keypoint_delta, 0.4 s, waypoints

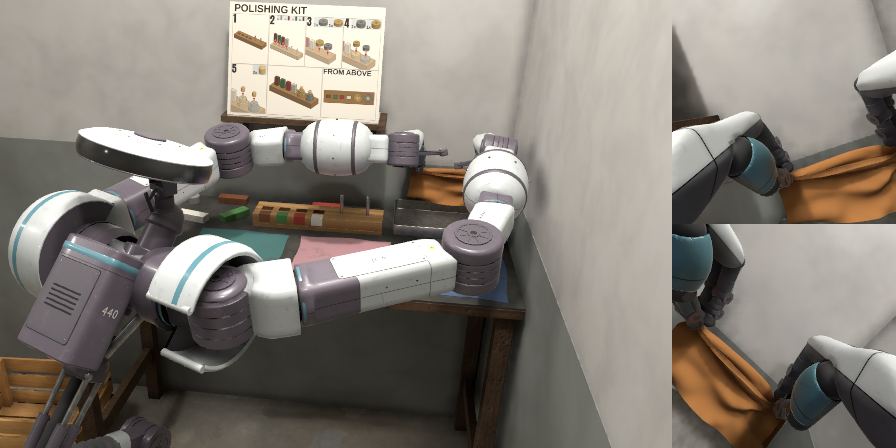R 442 615 1702, 23 82 52, -1 -53 85, 0, tips 21 40 153, 30 58 153, 7 57 153. L 257 616 1726, 26 81 52, 3 53 -85, 0, tips 21 -49 153, 30 -65 155, 5 -65 153. Base. Camera 1582, 1 43 91, 100 -3 0

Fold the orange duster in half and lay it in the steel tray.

R502519512501495508500494507t502518494i500489495m500496498 L502518514500496507500495506t503478491i499515493m500504498 B500500500
